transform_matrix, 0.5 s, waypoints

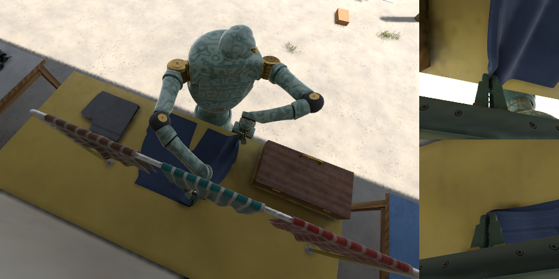R 722 -224 72, 50 -27 -82, -48 -88 -1, 5. L 402 72 94, 1 0 -100, -48 -87 -1, 4. Base. Camera 813 -212 1073, -39 10 -92, 12 99 6
right matrix: 0.715 -0.484 0.504 0.722 -0.403 -0.875 -0.268 -0.224 0.571 -0.011 -0.821 0.072; gripper: 0.005
left matrix: 0.875 -0.484 0.008 0.402 -0.484 -0.875 0.004 0.072 0.006 -0.008 -1.000 0.094; gripper: 0.004
base: 0.000 0.000 0.000

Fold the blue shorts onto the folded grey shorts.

right matrix: 0.715 -0.484 0.505 0.721 -0.402 -0.875 -0.269 -0.239 0.572 -0.010 -0.820 0.096; gripper: 0.000
left matrix: 0.874 -0.486 0.005 0.396 -0.486 -0.874 0.005 0.046 0.002 -0.007 -1.000 0.134; gripper: 0.001
